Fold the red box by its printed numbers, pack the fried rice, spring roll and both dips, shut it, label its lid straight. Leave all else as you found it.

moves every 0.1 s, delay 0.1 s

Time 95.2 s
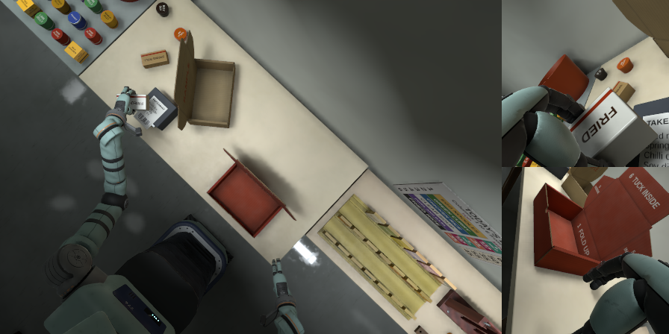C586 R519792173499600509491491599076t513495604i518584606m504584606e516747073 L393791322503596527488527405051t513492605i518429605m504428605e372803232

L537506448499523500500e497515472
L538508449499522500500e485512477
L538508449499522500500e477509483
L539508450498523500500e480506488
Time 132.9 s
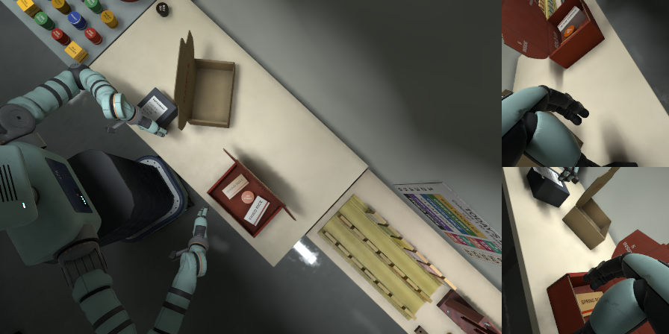C586 R454792219502600509515491598076t513495604i518584606m504584606e421723132 L405796310486598511415482549068t513501605i518421605m504421605e338784353

L488507561504504504500e471494511
L493505562503494501500e474498507
L497503563502484497500e477502502
L501502563501477494500e481505499
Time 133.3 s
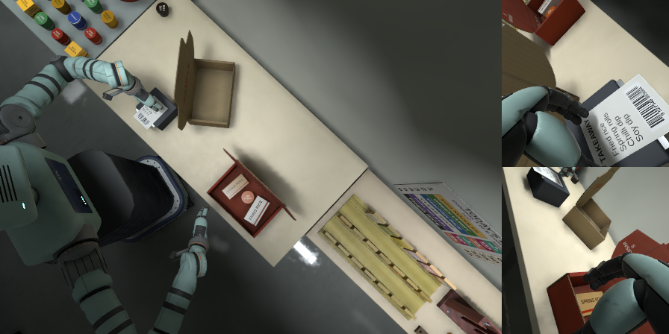C586 R454792219502600509515491598076t513495604i518584606m504584606e421722132 L401799337482597516416477549068t513501605i518421605m504421605e326783357

L502501564501473493500e487506497
L502501564502472493500e492506496
L503501563502473493500e497504496
L503501563502473493500e502503497
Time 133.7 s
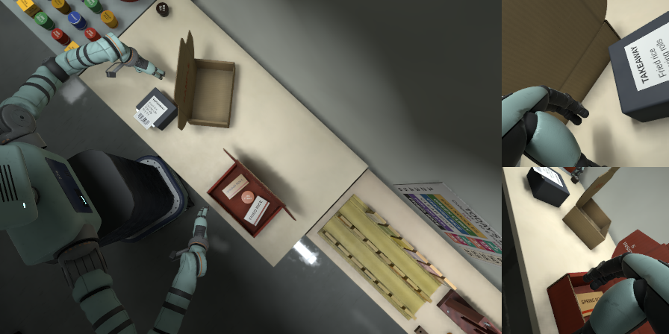C586 R454792219502600509515491598076t513495604i518584606m504584606e421722132 L403800365487599510402486513068t513501605i518421605m504421605e322785356

L503501563502472493500e506502498
L503501563502472493500e510500500
L503501563502472492500e513497501
L503500562502473492500e516494503
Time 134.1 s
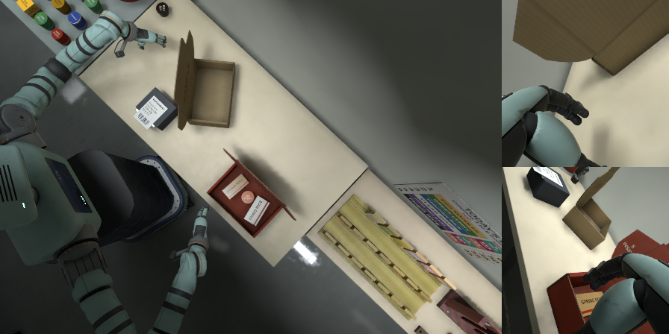C586 R454792219502600509515491598076t513495604i518584606m504584606e421722132 L405801392494600506404496473068t513501605i518421605m504421605e325784356

L503500562502473493500
L503501562502472493500
L503503561502473492500
L503507556502475493500
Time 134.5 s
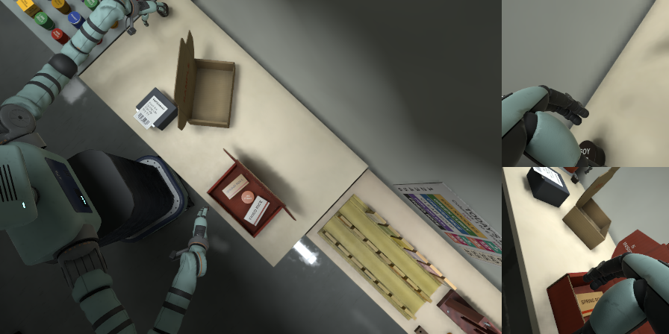C586 R454792219502600509515491599076t513495604i518584606m504584606e421722132 L406802417501600506420504441068t513501605i518421605m504421605e332780358

L502521539501482495500
L501531519502490498500
L500522507502496499500
L500507501
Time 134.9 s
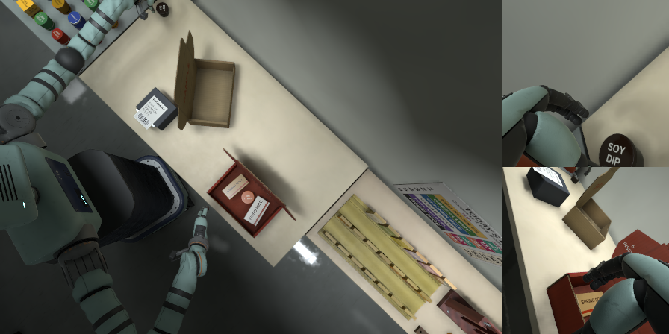C586 R454792219502600509515491599076t513495604i518584606m504584606e421722132 L407812435506599508439510422068t513501605i518421605m504421605e341775359

hold
hold
hold
L500499499
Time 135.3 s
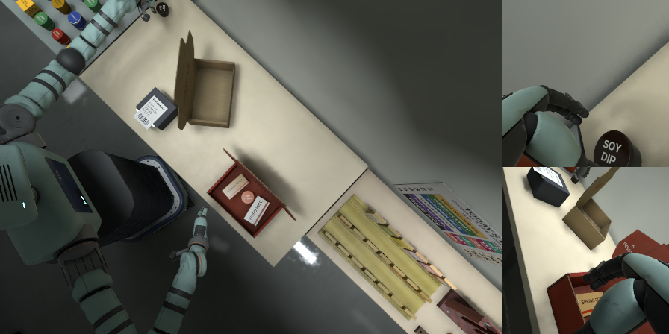C586 R454792219502600509515491599076t513495604i518584606m504584606e421722132 L408813435507599509439511422068t513501605i518421605m504421605e341775359

L498499499
L493498499
L492497499
hold
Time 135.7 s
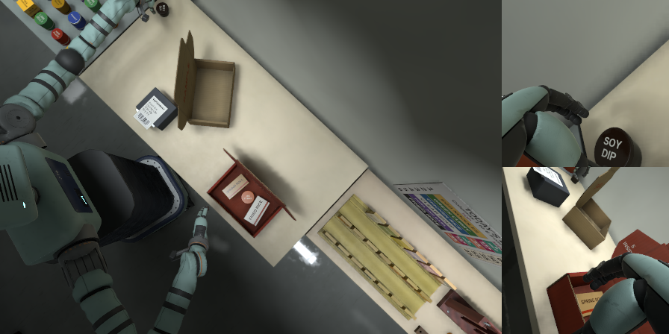C586 R454792219502600509515491599076t513495604i518584606m504584606e421722132 L406813435507599509439511422068t513501605i518421605m504421605e339776359

hold
hold
L499509499t500496500i500505500m500505500
L499518499
L499521500t500496500i500505500
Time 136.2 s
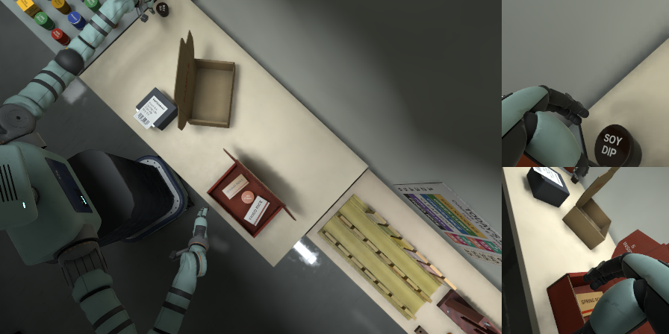C586 R454792219502600509515491599076t513495604i518584606m504584606e421722132 L406815435507599509439511421067t513500605i518422605m504421606e339776359

L499520500t500496500i500505500m500505500
L499511499t500496500i500505500m500505500
L499502499t500496500i500505500m500505500
Lt500496500i500505500m500505500
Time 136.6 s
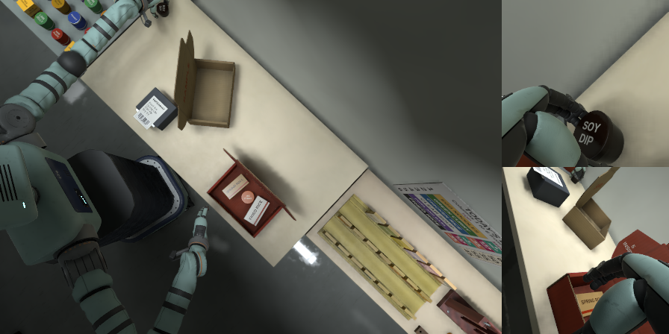C586 R454792219502600509515491599076t513495604i518584606m504584606e421722132 L406823435507599509439511422055t513495605i518429605m504428606e341777358

Lt500496500i500505500m500505500
Lt500496500i500505500m500505500
Lt500501500i500501500m500505500
Lm500505500
